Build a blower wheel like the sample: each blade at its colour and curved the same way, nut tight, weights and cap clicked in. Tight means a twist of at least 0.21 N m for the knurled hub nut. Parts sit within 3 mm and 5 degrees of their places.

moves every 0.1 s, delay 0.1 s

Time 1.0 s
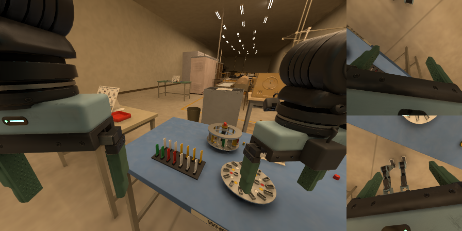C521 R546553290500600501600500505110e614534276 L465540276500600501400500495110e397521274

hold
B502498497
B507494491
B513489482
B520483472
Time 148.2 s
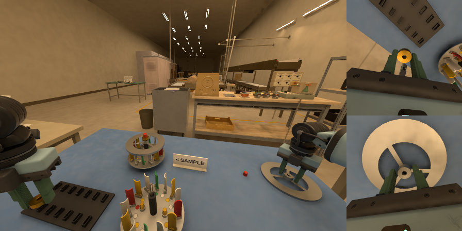C521 R621607343500600500553500415029e627550266 L418574294500600500596500529030e363533243

hold
R499498500
R498490499
R494480498
R478475494500498500500
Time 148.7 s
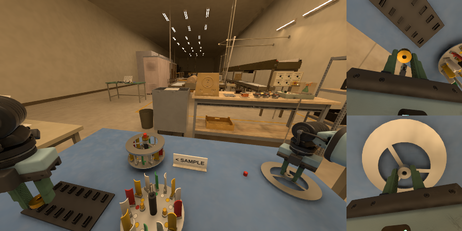C521 R619603343500600500553500415029e627549265 L418574294500600500596500529030e363533242

R461474490500495500500
R451478487500494500500e500489500
R448481487500494500500e496490502
R447483486499494500500e494491506
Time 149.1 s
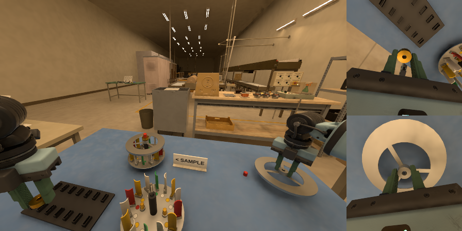C521 R603595339501600500558500419029e627545265 L418574295500600500596500529030e363533243

R446484486499494500500e492492508
R446482487500494501500e490490510
R448483487500494500500
R447482487500494500500
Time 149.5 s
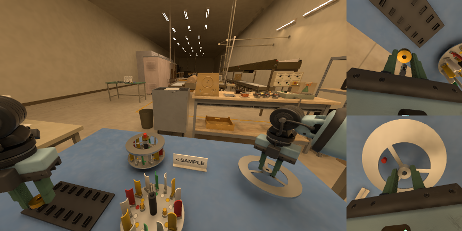C521 R580587333500600500565500424029e623541269 L418574294500600500596500529030e363533243

R446483486499494500500
R447484487499494500500
R447484487500494500500e477487517
R448483487500494501500e474485517
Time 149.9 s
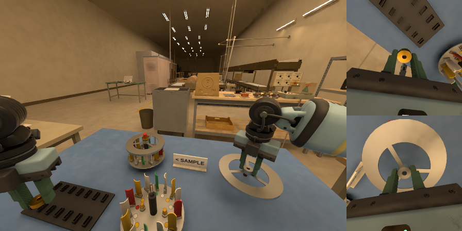C521 R554579326501600500573499431029e613536277 L418574294500600500596500529030e363533243

R448482487500494501500e470486518
R447483487500494500500e467487518
R448484487500494500500e465485516
R448483487500494500500
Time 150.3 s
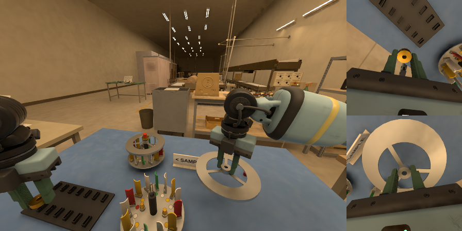C521 R533573321501600500578500437029e599530285 L418574294500600500596500529030e363533243

R448483487500495500500
R448483487500495500500
R448484487500494500500
R448483487500494501500
